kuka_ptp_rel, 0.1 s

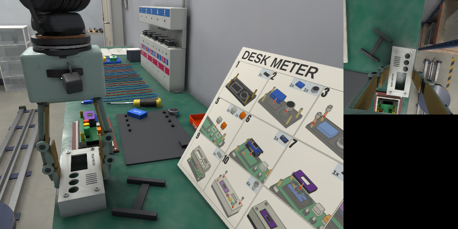R joints -7 47 98 0 35 46, 837 95 36, 0 0 -100, -64 -77 0, 77. Torso joints 146. Base. Camera 1214 -178 346, -48 79 -40, 85 52 1

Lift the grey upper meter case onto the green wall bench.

GRIP(94.3)
